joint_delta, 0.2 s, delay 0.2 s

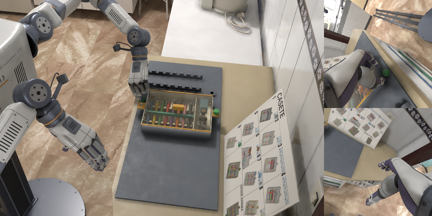R joints 95 48 -68 131 -108 101 -103, 450 -150 268, 0 0 -100, 100 0 0, 96, tips 15 -12 123, 21 106 124, 4 106 125, -13 107 122, -28 104 102. L joints 33 91 -52 117 118 -45 -87, 415 341 48, 31 1 -95, -3 100 0, 17, tips 15 -25 124, 15 -69 125, 7 -44 74, -10 -40 66, -22 -39 60. Torso joints 686. Base. Camera 840 -688 1078, -22 67 -71, 94 33 2

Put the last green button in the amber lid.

R500500500500500500500500 L484487486488492521483501t500500500i500499500m499500499r500500500l500499500 B500500500
